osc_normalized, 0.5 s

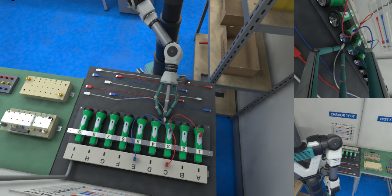R 452 -247 826, 72 -46 -53, -24 -87 43, 23, tips 0 -18 200, 15 9 200, -16 9 200. Base. Camera 668 -429 1594, -39 17 -91, 40 92 0

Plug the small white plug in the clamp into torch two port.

[0.043, 0.004, -0.088, 0.003, 0.001, 0.167, 0.83, 0.000, 0.025, -0.010, -0.022, -0.013, -0.004, 0.024, -0.012, 0.000, 0.000, 0.000, 0.000]
